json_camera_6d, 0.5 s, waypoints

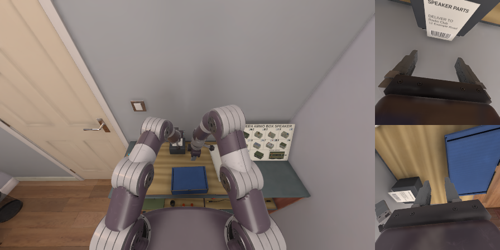R 34 197 797, -13 66 74, 2 75 -66, 36. L -78 53 948, 0 -9 100, -100 0 0, 94. Base. Camera 864, 0 -72 -70
{"right": {"position": [0.034, 0.197, 0.797], "rotation": [0.991, 0.072, 0.110, 0.018, 0.751, -0.660], "gripper": 0.036}, "left": {"position": [-0.078, 0.053, 0.948], "rotation": [0.003, 0.995, 0.095, -1.000, 0.003, -0.004], "gripper": 0.094}, "base": [0.000, 0.000, 0.000]}

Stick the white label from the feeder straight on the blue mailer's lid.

{"right": {"position": [0.037, 0.097, 0.860], "rotation": [0.956, 0.179, 0.231, -0.004, 0.797, -0.604], "gripper": 0.036}, "left": {"position": [-0.078, 0.073, 1.004], "rotation": [0.006, 1.000, -0.013, -1.000, 0.006, -0.003], "gripper": 0.094}, "base": [0.000, 0.000, 0.000]}
